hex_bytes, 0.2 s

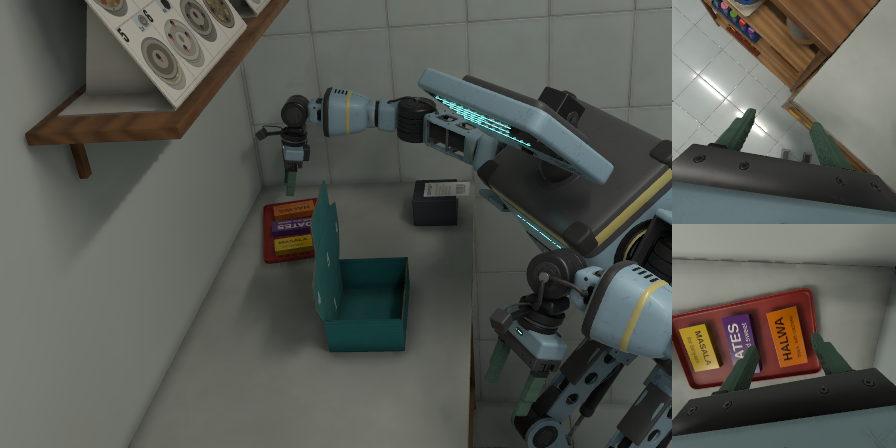R -235 949 1958, -22 97 -3, -12 1 99, 73. L 168 869 984, -39 91 -14, -35 0 94, 77. Base. Camera 1862, -6 48 87, 99 11 0

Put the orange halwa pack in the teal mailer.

80C81A80A80080080055D8008008008008008004DC800800800
